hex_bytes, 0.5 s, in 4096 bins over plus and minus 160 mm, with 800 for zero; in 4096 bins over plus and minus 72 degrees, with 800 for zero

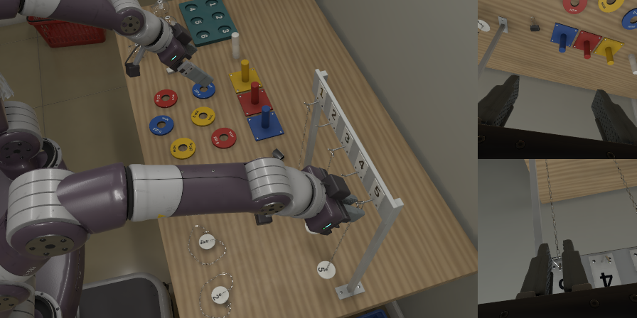R 171 683 358, 67 71 21, -30 0 95, 17. L -115 723 750, 51 83 23, -40 -1 92, 94. Camera 1875, -2 83 56, 100 3 0

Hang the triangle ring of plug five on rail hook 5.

7FE7FC804801802801AD6800800800800800800017
